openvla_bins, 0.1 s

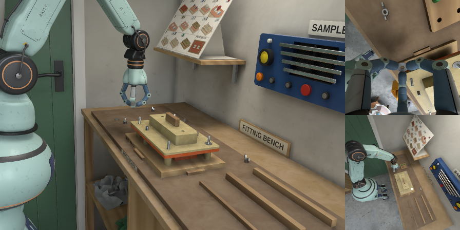R -147 -32 1292, -6 95 29, 86 20 -46, 18, tips 0 -18 132, 15 8 132, -14 8 132. Base. Camera 475, 6 -96 -29

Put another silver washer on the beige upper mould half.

134 130 111 129 119 125 5 128 128 128 128 128 128 128 128 128 128 128 128
